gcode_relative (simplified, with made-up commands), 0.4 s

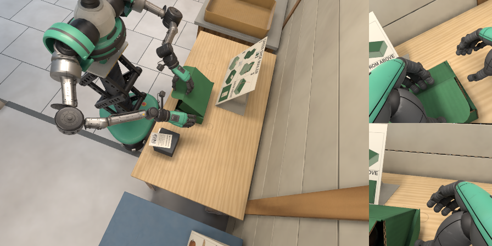R 564 -162 931, 31 59 -74, 95 -13 29, 56, tips 15 11 125, 21 83 125, 4 82 126, -12 83 121, -27 85 109. L 483 -67 993, 6 -26 -96, -100 -3 -6, 56, tips 15 -11 125, 21 -82 125, 4 -82 125, -13 -83 122, -27 -85 109. Base. Camera 635 -632 1840, -7 42 -91, 94 34 8

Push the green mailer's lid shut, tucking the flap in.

T1 G91 G1 X35.8 Y12.2 Z-7.3 A-8.1 B6.2 C12.5 S56.8
T2 G91 G1 X0.0 Y0.0 Z0.0 A0.0 B0.0 C0.0 S55.6
T2 M100 (thumb) 1.1 0.4 0.0
T2 M100 (middle) 0.0 -0.3 1.1
